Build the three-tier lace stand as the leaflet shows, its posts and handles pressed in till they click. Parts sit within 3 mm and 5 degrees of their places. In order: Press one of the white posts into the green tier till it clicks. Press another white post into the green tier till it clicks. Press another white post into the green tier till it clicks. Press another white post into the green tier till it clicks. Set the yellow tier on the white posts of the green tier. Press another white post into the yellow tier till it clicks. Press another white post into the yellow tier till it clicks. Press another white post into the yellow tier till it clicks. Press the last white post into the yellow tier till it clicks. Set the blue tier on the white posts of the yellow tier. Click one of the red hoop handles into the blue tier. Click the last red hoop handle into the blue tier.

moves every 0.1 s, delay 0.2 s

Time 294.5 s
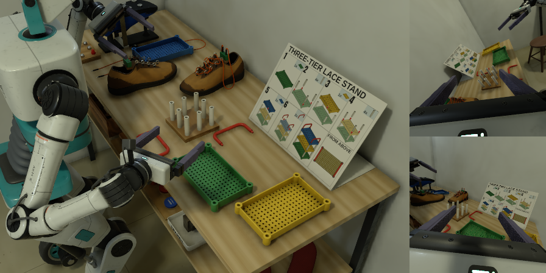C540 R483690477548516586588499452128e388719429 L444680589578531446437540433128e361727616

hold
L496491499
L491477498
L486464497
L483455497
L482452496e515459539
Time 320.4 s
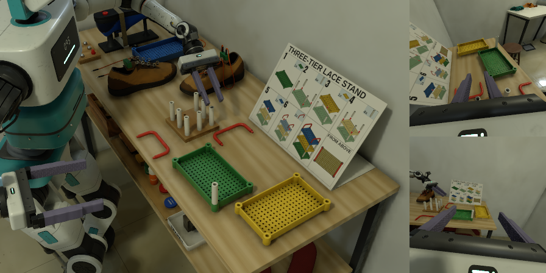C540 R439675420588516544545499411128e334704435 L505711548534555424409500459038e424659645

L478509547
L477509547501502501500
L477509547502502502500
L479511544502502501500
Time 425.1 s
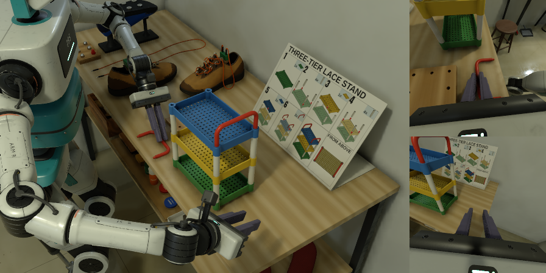C540 R526707419557553563575500433030e415660388 L463743535527574438416487448011e411679642

hold
hold
hold
L499500499
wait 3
L500491500
L500480500500501499500
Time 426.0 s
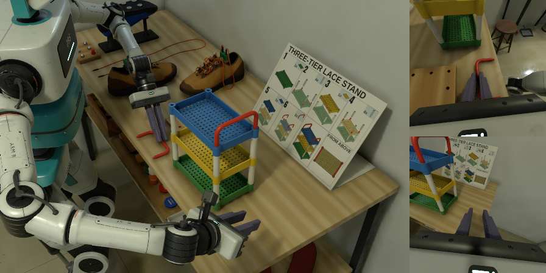C540 R526707419557553563575500433030e415660388 L463743535527574438415487448011e411680642

L502468499500503496500
L504460498499505493500e502482508
L505462497497507490500
L507469495497509487500
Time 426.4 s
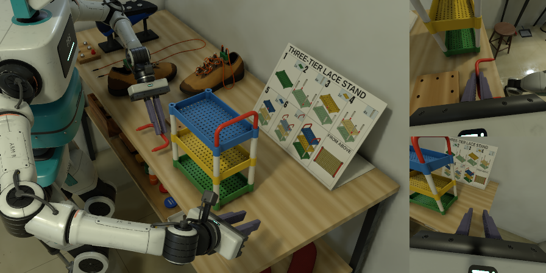C540 R526707419557552563575500433030e415660388 L464731534529572437413492452011e412674644

L511474495497510485500
L514475496496511485500
L514476496496511486500
L512476495497510485500
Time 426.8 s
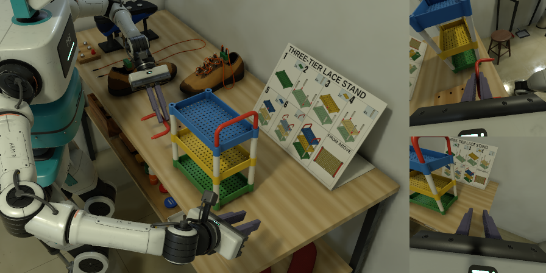C540 R526707419557552563575500433030e415660388 L468718532533562429407509465011e411670647

L509476496497510485500
L506476496497510485500
L502476496497510485500
L499476495496511485500
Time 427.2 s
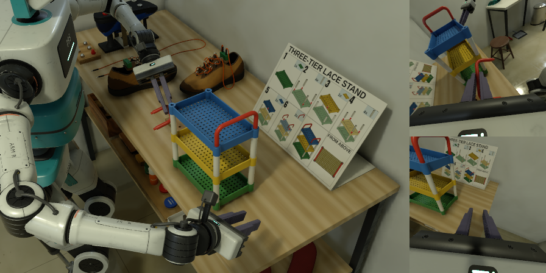C540 R526707419557552563575500433030e415660388 L472708530534551421407529479011e410666648

L498476494496511486500
L500477494497510485500
L503477494497511485500
L505477495497511485500
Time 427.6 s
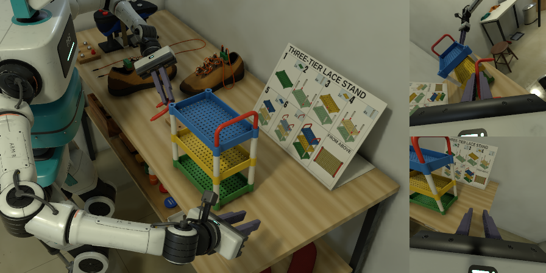C540 R526707419557552563575500433030e415660388 L472697528531540414413549491011e409665649

L506477495497511485500
L506478494497510485500
L506478493497510485500
L506478494497511485500e510510491
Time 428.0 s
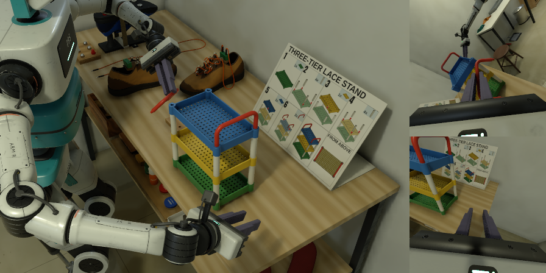C540 R526707419557553563575500433030e415660388 L475687526524529408425567502011e411669647

L507478494496511485500
L508478494496510485500
L508479493497510485500
L508479493497510485500
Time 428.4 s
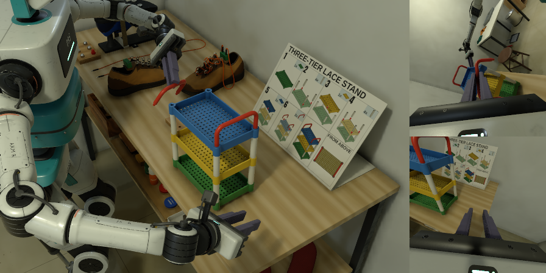C540 R526707419557553563575500433030e415660388 L478677523515520403443582508011e416674642

L508480493497510485500
L509481492497510486500
L509481492497510486500
L510482492497510485500
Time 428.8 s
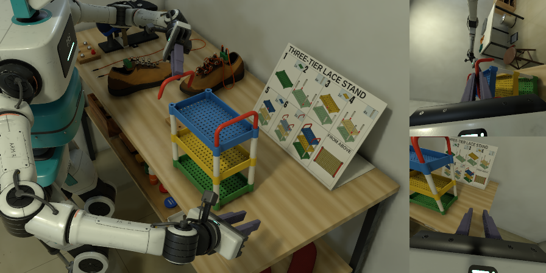C540 R526707419557553563575500433030e415660388 L481668520503513401465593512011e424678634

L511486490497510485500
L510492489497509487500
L507505491498506491500
L504515495499503494500
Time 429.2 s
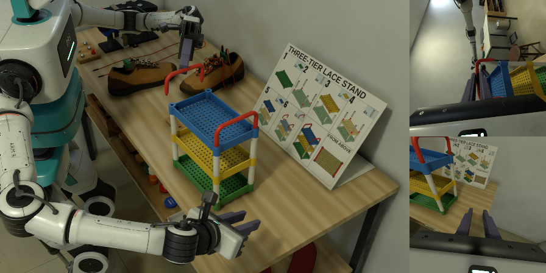C540 R526707419557553563575500433030e415660388 L486662516490509401487599511011e434679623

L502513498
hold
L500500500500500500500
hold
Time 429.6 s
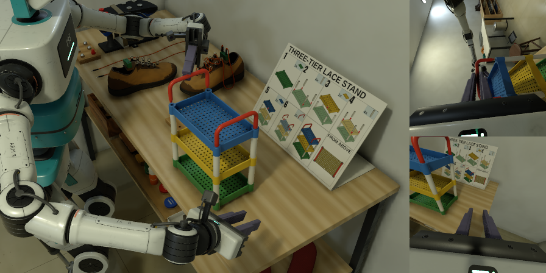C540 R526707419557553563575500433030e415660388 L487667514488509401493599510011e435682620

L500501500
L501504499
L502507498
L502509499
L501511500
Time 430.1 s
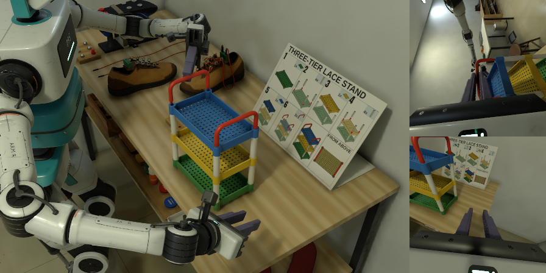C540 R526707419557553563575500433030e415660388 L487668514487509401493599510011e435682620

L500513500501500501500
L500514500503500501500
L500520500505500502500
L500524500506500502500
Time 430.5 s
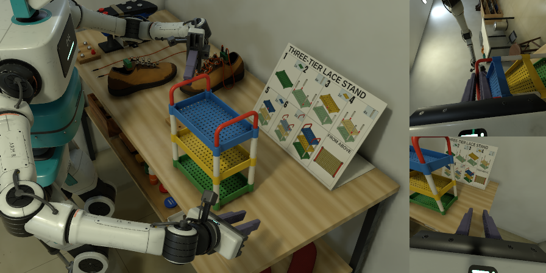C540 R526707419557552563575500433030e415660388 L487670514488508401493599509011e434684619

L500525500
hold
hold
L500518500506501502500e501496504
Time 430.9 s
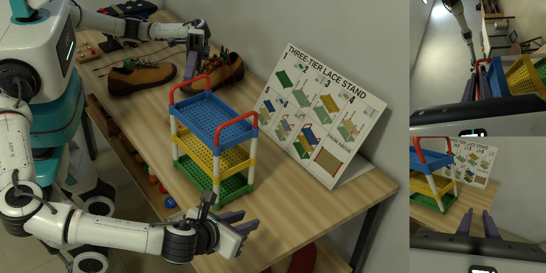C540 R526707419557552563575500433030e415660388 L487670514488507401493599508011e434684619

L500512500505501501500
L500506500504500501500
L500503500502500501515
L500502500
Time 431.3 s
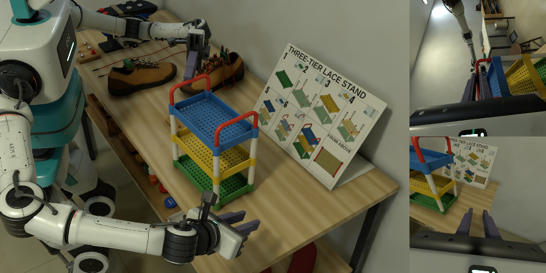C540 R526707419557552563575500433030e415660388 L487670514488508401493599508011e434683620

hold
L500501500
hold
hold
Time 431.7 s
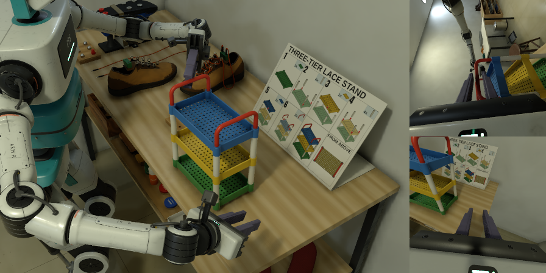C540 R526707419557553563575500433030e415660388 L488671514487508401492599509026e434683620

hold
L496500515
L492497530500500500540
L488489538500500500540
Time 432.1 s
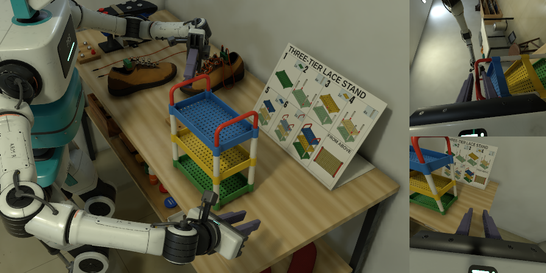C540 R526707419557552563575500433030e415660388 L487671516487509401492599510026e433683621

L486480539500500499540
L485475539500501500540
L484475537500501500523e484485523
L487479530e486486519
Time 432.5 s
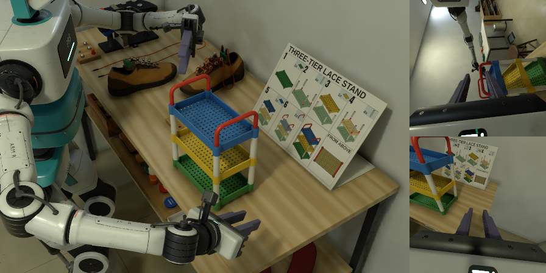C540 R526707419557552564575500434030e415660388 L481663533488509401493599510066e425680632

L491485521
L495492510
L499498503
hold
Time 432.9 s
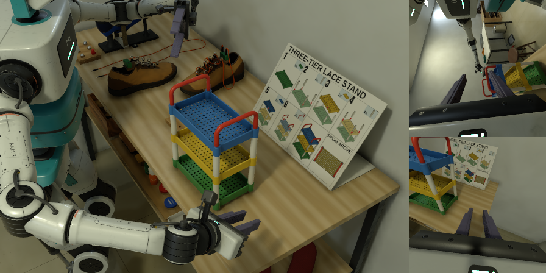C540 R526707419557552563575500433030e415660388 L477656543488509401493599510070e421675638

hold
hold
hold
hold
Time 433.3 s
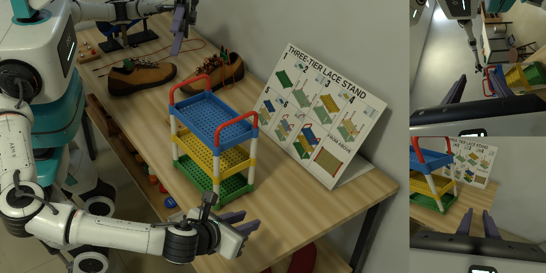C540 R526707419557553563575500433030e415660388 L477656543487509401493599510070e421675638

hold
hold
hold
hold
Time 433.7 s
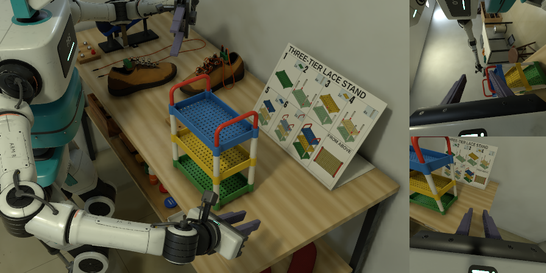C540 R526707419557553563575500433030e415660388 L477656543487509401493599510070e421675638

hold
hold
hold
hold
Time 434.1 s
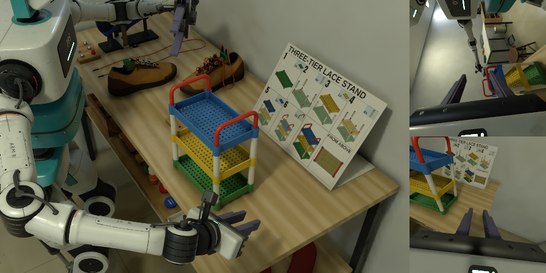C540 R526707419557553563575500433030e415660388 L477656543487509401493599510070e421675638

done
